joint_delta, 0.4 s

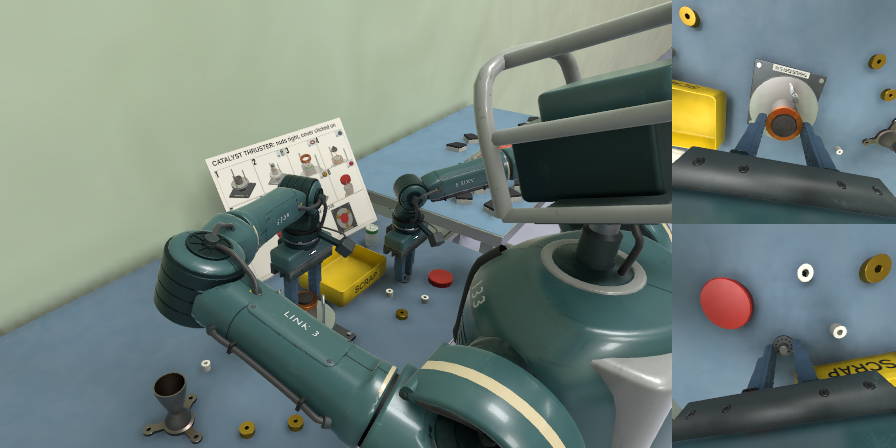R joints 99 62 -112 109 -91 76 -133, 426 -296 18, 0 -1 -100, 0 100 -1, 24. L joints 107 11 -105 86 -73 80 -109, 463 -3 112, 0 0 -100, -1 100 0, 48. Torso joints 356. Base. Camera -29 497 672, 55 -67 -50, -77 -64 0

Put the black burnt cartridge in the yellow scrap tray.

R554488545513555576518521 L542521535502534552489490 B500500500
